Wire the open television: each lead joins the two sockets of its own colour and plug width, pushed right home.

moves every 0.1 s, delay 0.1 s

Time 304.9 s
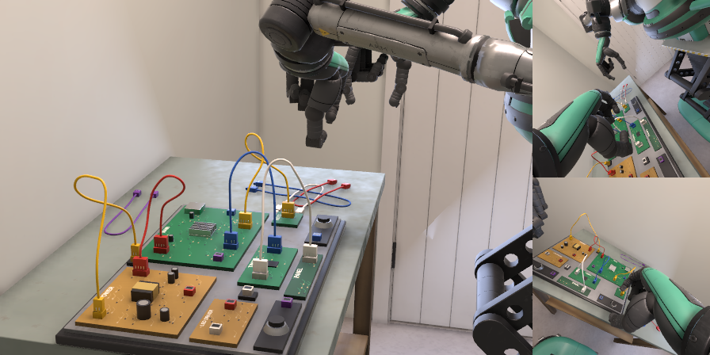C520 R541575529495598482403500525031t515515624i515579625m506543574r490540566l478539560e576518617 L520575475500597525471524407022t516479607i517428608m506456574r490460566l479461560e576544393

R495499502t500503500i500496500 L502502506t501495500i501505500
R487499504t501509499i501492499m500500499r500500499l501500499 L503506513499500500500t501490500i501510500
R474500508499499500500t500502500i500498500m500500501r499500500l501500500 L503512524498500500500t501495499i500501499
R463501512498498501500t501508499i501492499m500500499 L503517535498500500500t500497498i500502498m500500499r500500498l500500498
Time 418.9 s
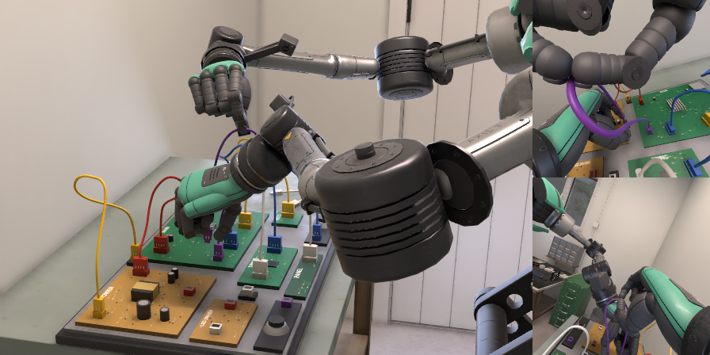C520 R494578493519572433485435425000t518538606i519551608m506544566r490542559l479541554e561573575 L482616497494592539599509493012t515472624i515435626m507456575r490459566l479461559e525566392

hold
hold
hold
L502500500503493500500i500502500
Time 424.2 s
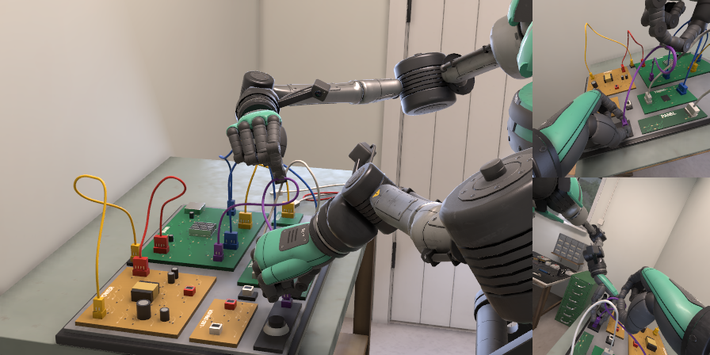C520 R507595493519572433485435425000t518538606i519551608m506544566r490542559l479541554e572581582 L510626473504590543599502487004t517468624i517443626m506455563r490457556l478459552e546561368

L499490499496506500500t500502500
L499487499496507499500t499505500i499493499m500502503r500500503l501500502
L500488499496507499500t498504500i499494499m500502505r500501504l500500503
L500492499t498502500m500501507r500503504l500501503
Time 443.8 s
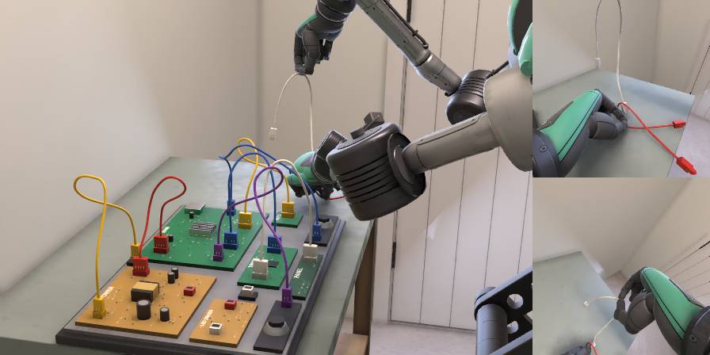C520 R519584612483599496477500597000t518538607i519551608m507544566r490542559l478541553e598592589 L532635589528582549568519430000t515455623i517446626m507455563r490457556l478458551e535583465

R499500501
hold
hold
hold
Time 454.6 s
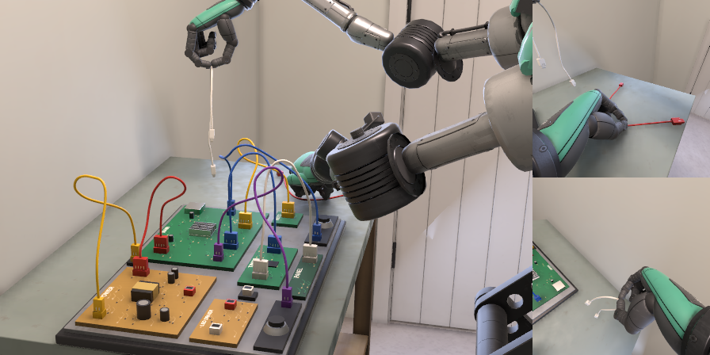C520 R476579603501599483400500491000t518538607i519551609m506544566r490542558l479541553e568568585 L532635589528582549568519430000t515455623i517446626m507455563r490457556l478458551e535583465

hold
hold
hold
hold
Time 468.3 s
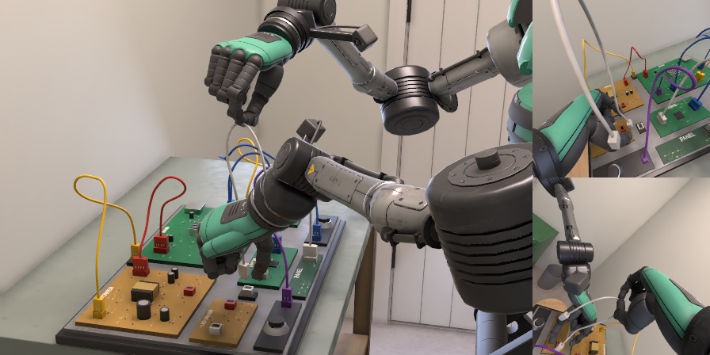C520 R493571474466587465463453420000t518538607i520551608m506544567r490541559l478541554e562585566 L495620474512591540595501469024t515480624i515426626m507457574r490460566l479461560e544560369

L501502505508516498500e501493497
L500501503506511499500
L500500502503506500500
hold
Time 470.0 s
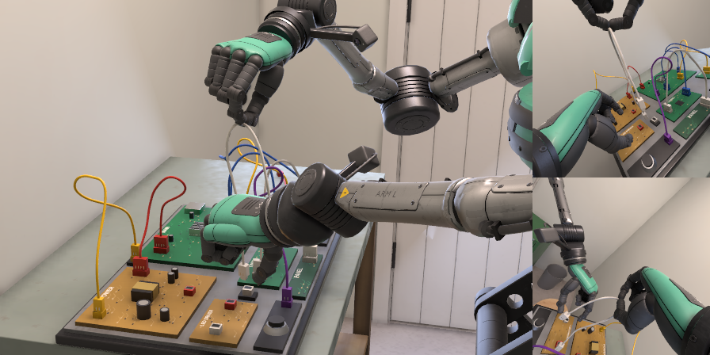C520 R493571474466587465463453420000t518538607i520551608m506544567r490541559l478541554e562585566 L496610461489589543579534449026t515482624i515425626m506457574r490460566l479461560e562549358

L500499499
hold
hold
L498501501501500497500
L495503503501499493500
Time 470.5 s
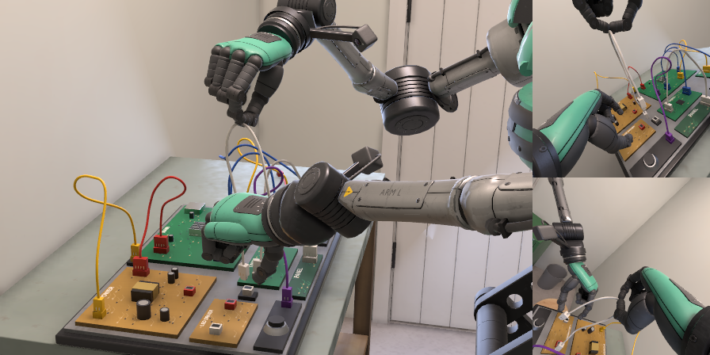C520 R493571474466587465463453420000t518538607i520551608m506544567r490541559l478541554e562585566 L496610460489589543579534449026t515482624i515425626m506457574r490460566l479461560e562549358

L491506506500498488500
L488508509500498484500
L487509511501498482500
L488509510501498482500
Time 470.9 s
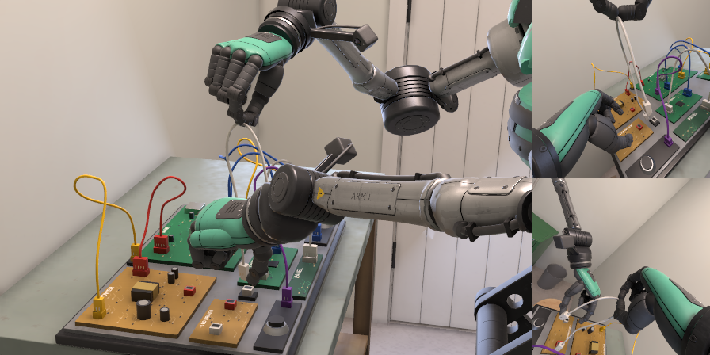C520 R493571474466587465463453420000t518538607i520551608m506544567r490541559l478541554e562585566 L492613463505590544585519451026t515482624i515425626m506457574r490460566l479461560e554554362

L491506508501498486500
L494503505501499490500
hold
L499500500
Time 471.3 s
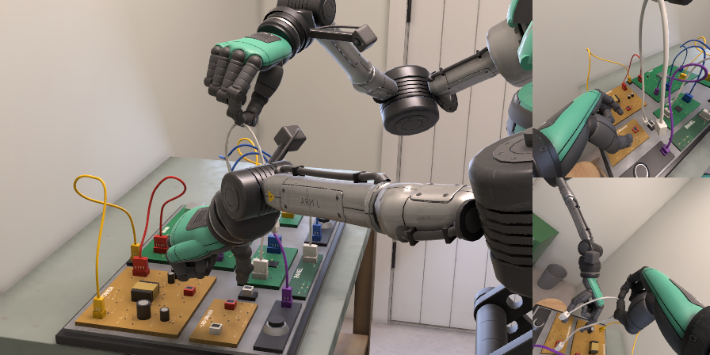C520 R493571474466587465463453420000t518538607i520551608m506544567r490541559l478541554e562585566 L489616466521586545588503453026t515482624i515425626m506457574r490460566l479461560e548556365

hold
hold
L503502505499500500500
L507504510
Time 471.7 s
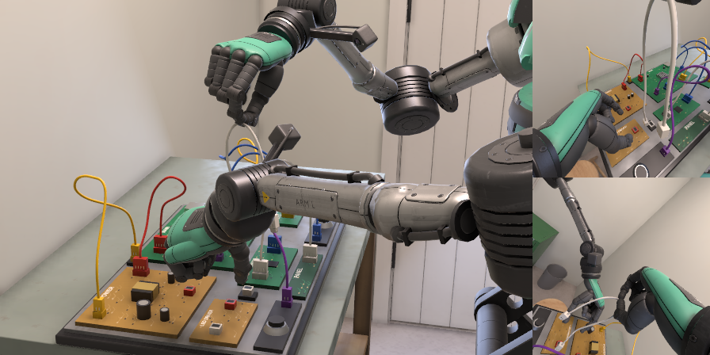C520 R493571474466587465463453420000t518538607i520551608m506544567r490541559l478541554e562585566 L489616467521587545588503453026t515482624i515425626m506457574r490460566l479461560e548556366

L511507517499500500500
L513509520
L512508518499500501500
L508505513
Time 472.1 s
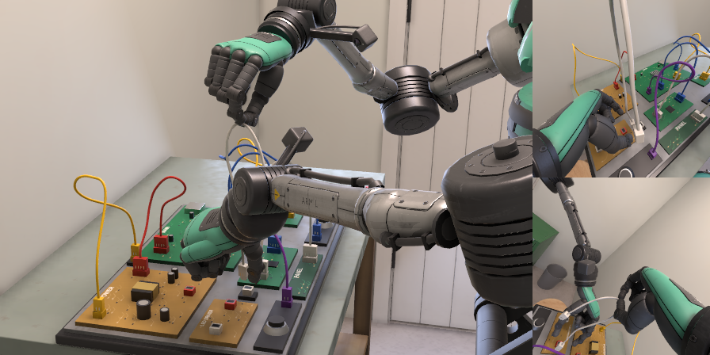C520 R493571474466587465463453420000t518538607i520551608m506544567r490541559l478541554e562585566 L494620474521587544588502453026t515482624i515425626m506457574r490460566l479461560e545559368

L504502507
hold
hold
hold
L498499497
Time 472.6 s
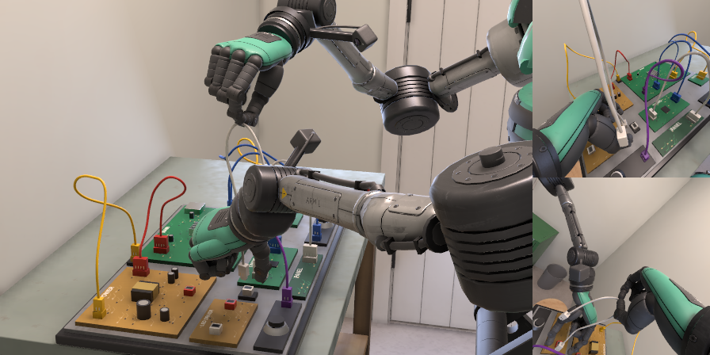C520 R493571474466587465463453420000t518538607i520551608m506544567r490541559l478541554e562585566 L495620476521588544588503453026t515482624i515425626m506457574r490460566l479461560e544560369

L495497494500499499500
L491495488501498499500
L488493484501497500500
L487492482501497500500
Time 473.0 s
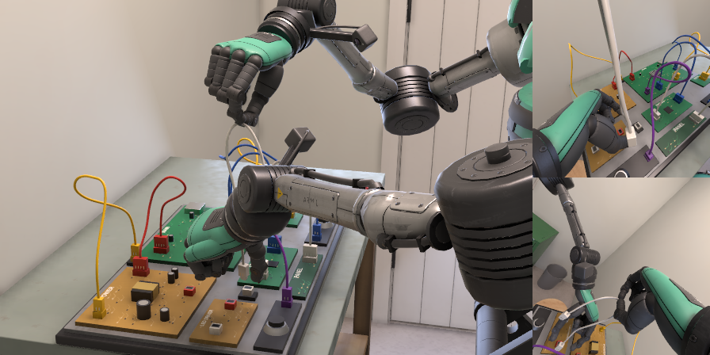C520 R493571474466587465463453420000t518538607i520551608m506544567r490541559l478541554e562585566 L492619472521587545589502454026t515482624i515425626m506457574r490460566l479461560e546558367

L487492483502497499500
L490494487
L494496492
L497498496500499500500
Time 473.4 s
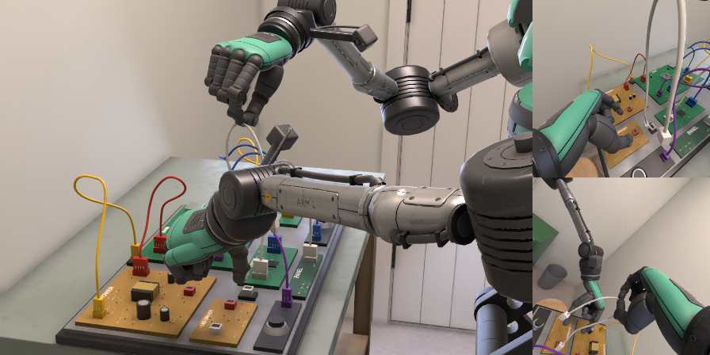C520 R493571474466587465463453420000t518538607i520551608m506544567r490541559l478541554e562585566 L487616466520586547591502458026t515482624i515425626m506457574r490460566l479461560e548556365

hold
hold
hold
hold
L506502507499502501500t500496500i500504500
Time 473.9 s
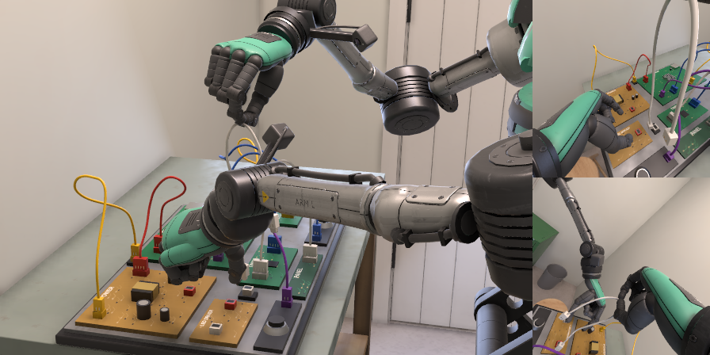C520 R493571474466587465463453420000t518538607i520551608m506544567r490541559l478541554e562585566 L487616466519586547591502458026t515482624i515425626m506457574r490460566l479461560e548556365

L510505513498504501500t500494500i500506500e493502505
L512507515498505501500i500506500e492502506
L511506514498505502500t500495500i500506500e493503505
L510505513t500496500
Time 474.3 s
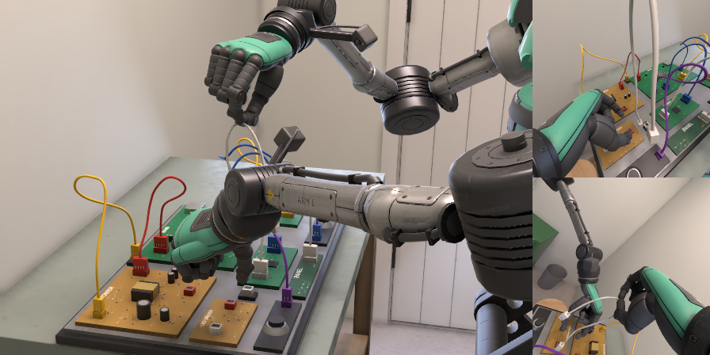C520 R493571474466587465463453420000t518538607i520551608m506544567r490541559l478541554e562585566 L491618471521588543588503452017t515476624i515431626m507457574r490460566l479461560e546557367

L508504512t500498500i500504499
L507502511t501494499i501508498m500500498r500500498l500500499
L507502510t500499500i500501500m499500500r501500500l501500500
L504501506i499498500m500500501l501500500
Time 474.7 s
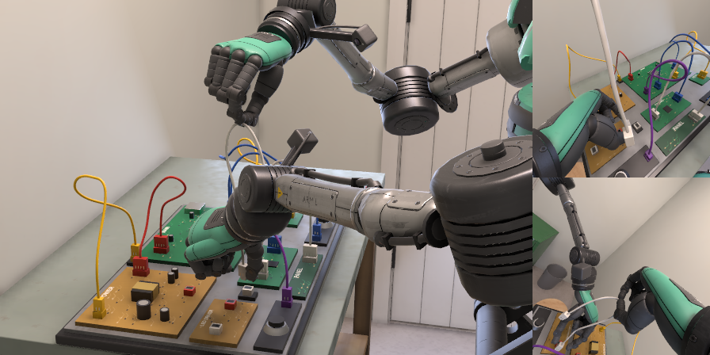C520 R493571474466587465463453420000t518538607i520551608m506544567r490541559l478541554e562585566 L495620476521588543588503452009t515471624i516438625m506457573r490460565l479461559e544559369

Li499496501r500500501l500500501
hold
hold
L502500500t500495500i500505500
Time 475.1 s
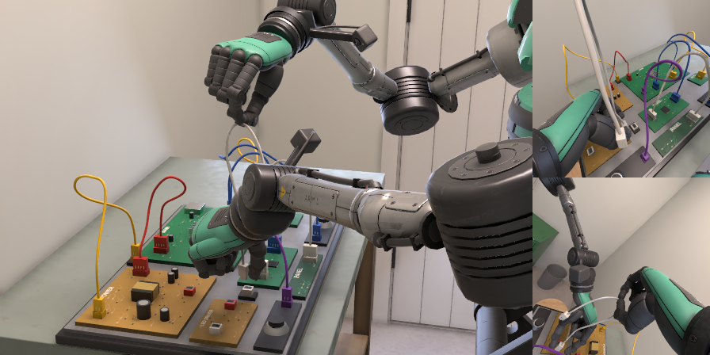C520 R493571474466587465463453420000t518538607i520551608m506544567r490541559l478541554e562585566 L495620476521588543588503452013t515473624i515434626m507457575r490460566l479461560e543560369

L502500500500501499500
Lt500495500i501506500
Lt500496500i501506500
Lt500496500i501506500
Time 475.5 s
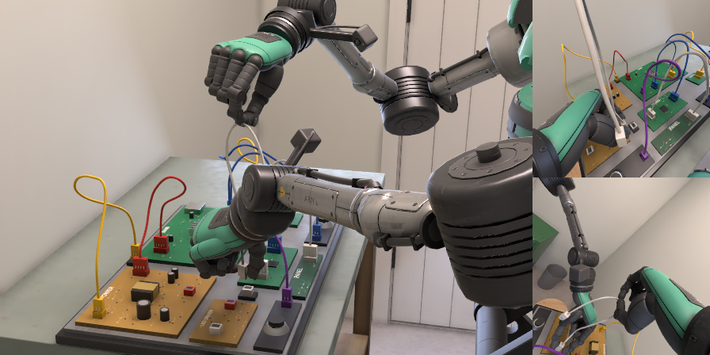C520 R493571474466587465463453420000t518538607i520551608m506544567r490541559l478541554e562585566 L495620476522588543587502451004t515467624i516440626m507457575r490460566l478461560e543560369

L501500500500499500500t500496500i501506500
R500500500 L501500500499497500500t500499499i500503499
R500501501 L501501500498494501500t501494498i501506497m500500498r500500499l500500499
R500503501 L501501502496490501500t501490497i501510496m500500497r500500497l501500497
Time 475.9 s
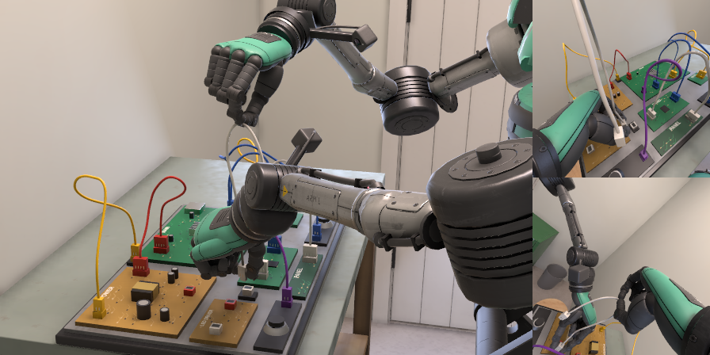C520 R493572474466587465463453420000t518538607i520551608m506544567r490541559l478541554e562585566 L495620476519588543589502455002t515467624i516443626m507457574r490460566l478461560e544560369

R501504501 L501502502495487500500t501488496i502511496
R501504502 L501502502495486501500m500500497r500500497l501499497
R500503502 L501502502495486501500m500500497r500500497l501499497
R500503501 L501501502496488501500m500500497
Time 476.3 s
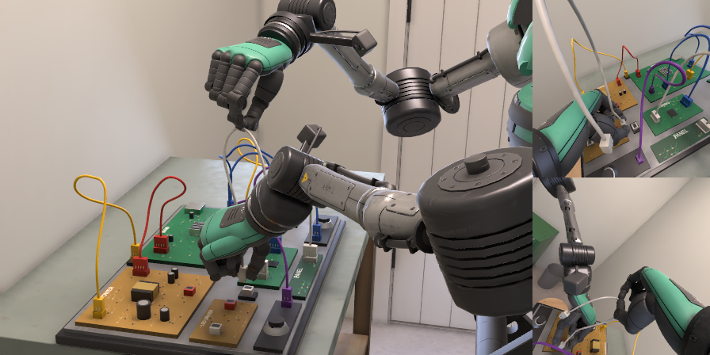C520 R493573475466587465463453420000t518538607i520551608m506544567r490541559l478541554e563586567 L496622477511592539596500473000t515465624i516443625m507456570r490460562l479460556e542563372

L501501501497492501500m500500497r500500497l500500498
L501501500498496500500m500500497r500499497l500500498
L500500500
Lm500500497r500499498l500499498
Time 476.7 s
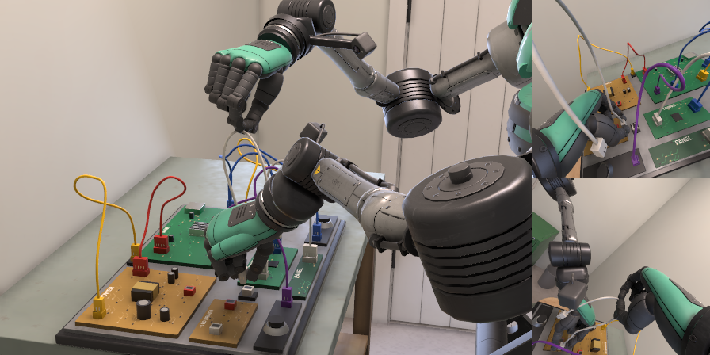C520 R493574475466587465463453420000t518538607i520551608m506544567r490541559l478541554e563586567 L496622477508593537598500481000t515465624i516443625m507456567r490460559l479460553e540564373

hold
R500500501 L501500501m500500497r500499498l500499498
R502501505 L502501505499499501500
R504502509 L504503509499498502500
R504503511 L505503512498498502500m500499499r499499499l500499499
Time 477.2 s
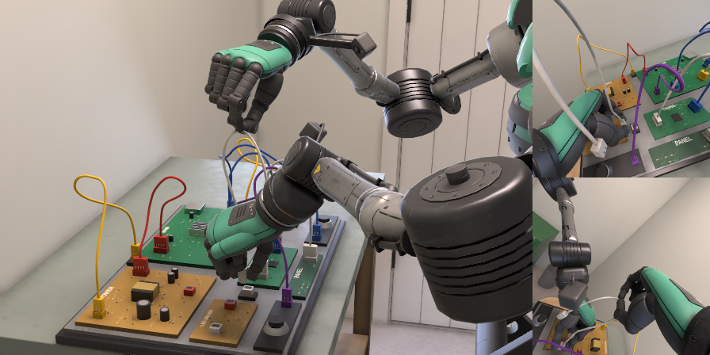C520 R493574476466587465463453420000t518538607i520551608m506544567r490541559l478541554e564587568 L496622479506593536598500482001t515465624i516443625m507456564r490459556l478459551e539566375

R504503511 L504503511498498501500
R503505507 L502505507499498501500
R501507502 L501508502
R500507499 L501508499
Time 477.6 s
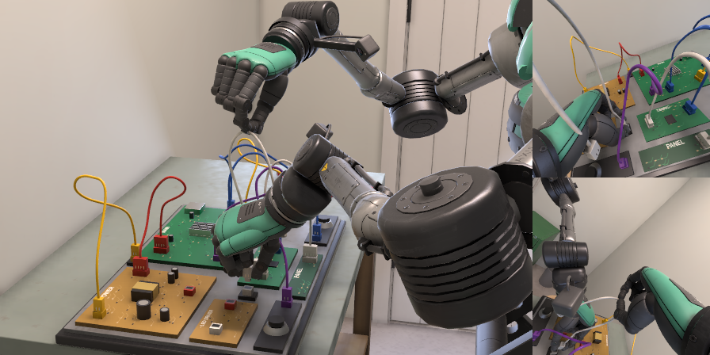C520 R495576480466587464463453420000t518538607i520551608m506544567r490541559l478541554e567588571 L497624482504594534599502484001t515465624i517443625m507455563r490458556l478458551e537569378

R500505500 L501507499e499499501
R500503500 L500504500
hold
hold
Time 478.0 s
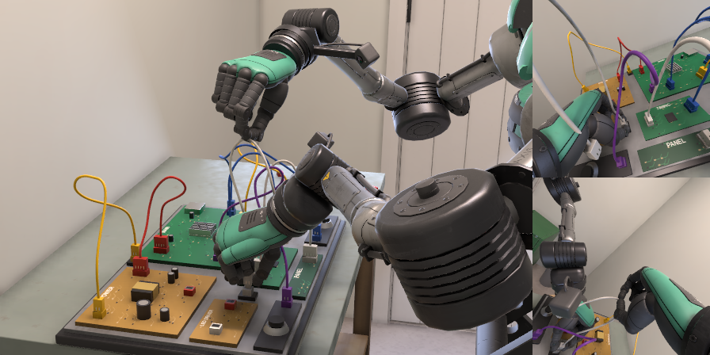C520 R495578480466587464463453420000t518538607i520551608m506544567r490541559l478541554e567589571 L497626482503594535599502485001t515465624i517443625m507455563r490458556l478458551e537569378

R500500500
Lt501487496i502514495r500499500l500500501
L500504499t502478492i504523490m500500501r500499501
L500506499t503473488i505528486
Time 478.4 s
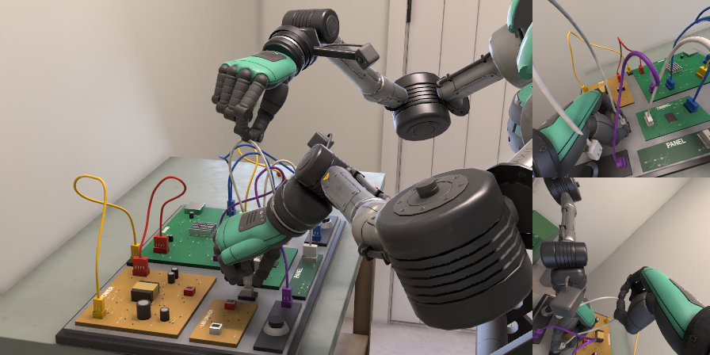C520 R495578480466587464463453420000t518538607i520551608m506544567r490541559l478541554e568589571 L497626482503594535599502485001t516465624i517444625m507455563r490457556l478458551e537569378

L501508498t503472488
L501509498m500500499r500500499
L501509497l501500499
hold
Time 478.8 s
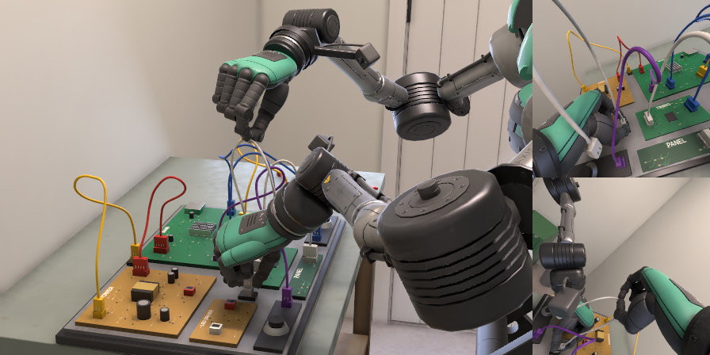C520 R495578480466587464463453420000t518538607i520551608m506544567r490541559l478541554e568589571 L497627482503594535599503484000t516465624i516444625m507455563r490457556l478458552e537569378

L501508498
hold
L501507498
L501504499t501480492i503520491m500500502r500501502l500501501
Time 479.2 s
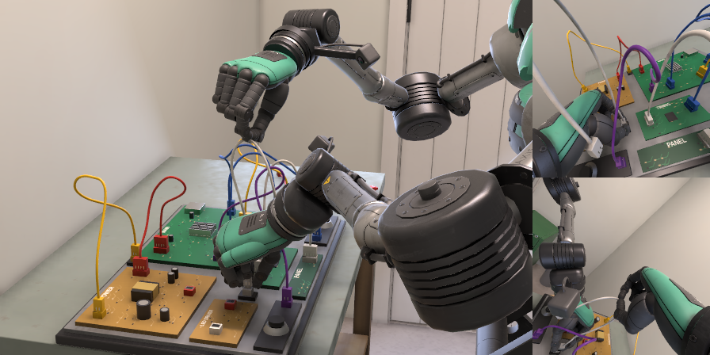C520 R495578480466587464463453420000t518538607i520551608m506544567r490541559l478541554e568589571 L497627482503594535599503484000t517464624i516444625m507455563r490457556l478458551e537569378

L500501500t500494498i501504497m499501507r500502507l501502505
Lt499504501i499493500r500502506l501501506
L500500501t498506501i495492500m500502508l501502507
L499494499500503499500t498506501i497492501m500500506r500500502
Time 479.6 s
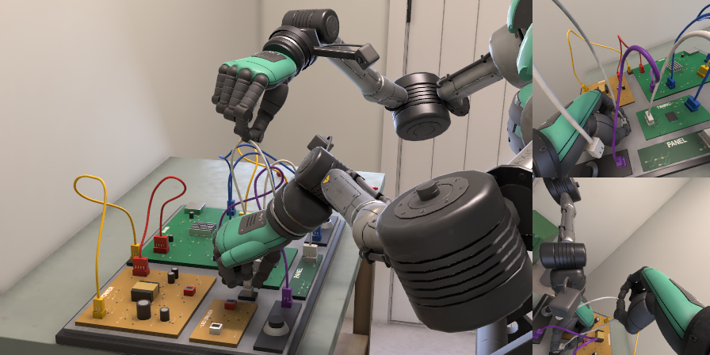C520 R494578479466587465463453420000t518538607i520551608m506544567r490541559l478541554e567589571 L497627482504594535599502485003t516466624i518441625m506456569r490459562l479460556e537569378

L499488498501505499500i498496500m500500502r500500502
L498485497502506499500t500501500i499499500m500499502r500500502
L498486497502506499500r500500502l500500501
L499491499t500499500i500501500r500500502
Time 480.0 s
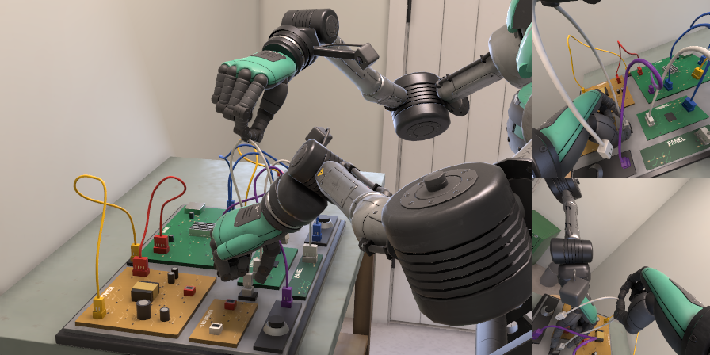C520 R494578480466587464463453420000t518538607i520551608m506544567r490541559l478541554e567589571 L497623481507593536597501478010t515471625i515435625m506457573r490460564l479461559e538565375

L500496500501501499500
L500499500
L500500500500500500500r500500501
L500500500
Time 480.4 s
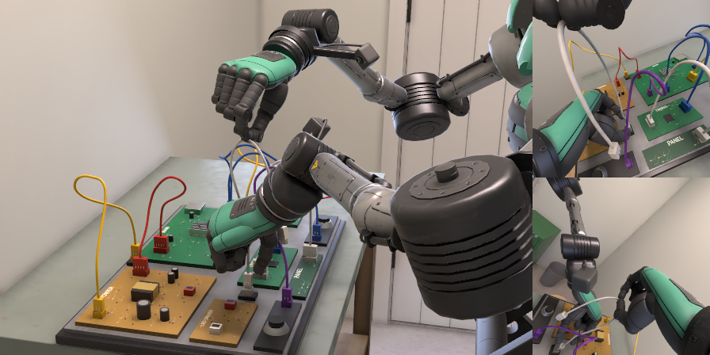C520 R494578480466587464463453420000t518538607i520551608m506544567r490541559l478541554e568589571 L497621481509593537597500476009t515470625i515436625m506456574r490460566l479461560e538565375

Lt500495500i500503500
L500500503t500494500i500504500
L500499505t500494500i500504500
Lt500494500i500505500
